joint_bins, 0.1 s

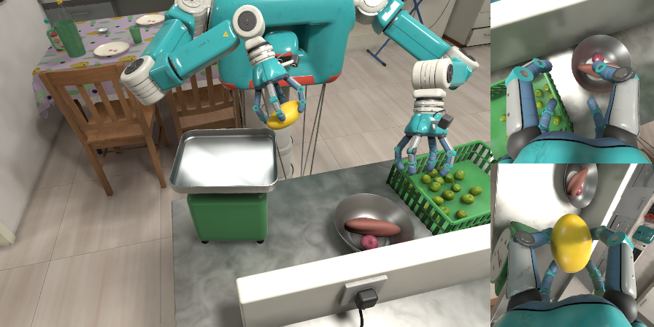R joints 72 35 -46 121 56 -95 97, 455 -42 308, 54 31 -78, 84 -26 47, 66, tips 0 -39 123, 37 0 123, 0 40 123, -39 0 123. L joints 41 51 -30 110 -134 81 -7, 553 271 195, 60 -12 -79, 43 -79 44, 78, tips 0 46 123, 46 0 123, 0 -46 123, -46 0 123. Torso joints 529. Camera 1051 -139 727, -72 0 -69, 5 100 -6

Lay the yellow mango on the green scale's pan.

126 136 133 124 134 125 124 103 128 128 128 128 128 128 128 128 128 128 128 128 128 128 128 128 128 128 128 159 128 128 128 128 128 128 128 128 128 128 128 128 128
